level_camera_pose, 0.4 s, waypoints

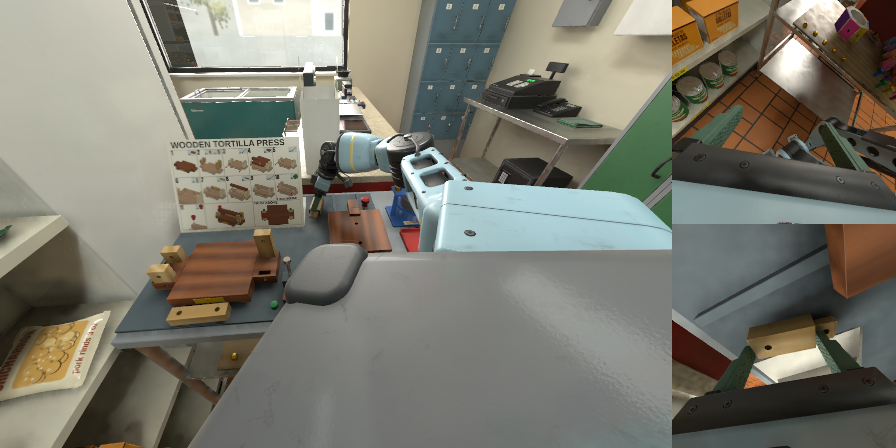R -75 486 713, -33 94 4, -13 0 -99, 85. L -163 631 -242, -20 67 71, 88 -20 43, 110. Base. Head -66 40. Camera 1348, 0 64 77, 100 0 0
R481622428467594504487500401085 L459658189480567571588480543110 B500500500 E500500

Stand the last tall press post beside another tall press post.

R481620428466594504487499401074 E501500
